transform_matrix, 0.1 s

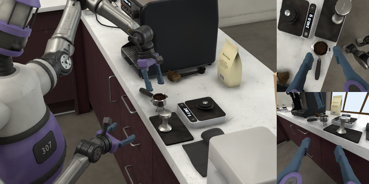R 339 234 51, 8 96 -25, 96 -14 -26, 71. L 353 495 129, 29 -7 -95, -24 -97 0, 57. Camera 1050 -983 1067, -40 76 -51, 89 45 -2
right matrix: 0.286 0.955 0.076 0.339 0.221 -0.143 0.965 0.234 0.933 -0.259 -0.252 0.051; gripper: 0.071
left matrix: 0.925 -0.239 0.295 0.353 -0.228 -0.971 -0.070 0.495 0.303 -0.003 -0.953 0.129; gripper: 0.057

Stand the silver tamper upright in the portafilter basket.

right matrix: 0.286 0.955 0.074 0.340 0.220 -0.141 0.965 0.233 0.933 -0.259 -0.251 0.051
left matrix: 0.947 -0.085 0.310 0.375 -0.080 -0.996 -0.029 0.467 0.311 0.002 -0.950 0.129; gripper: 0.060
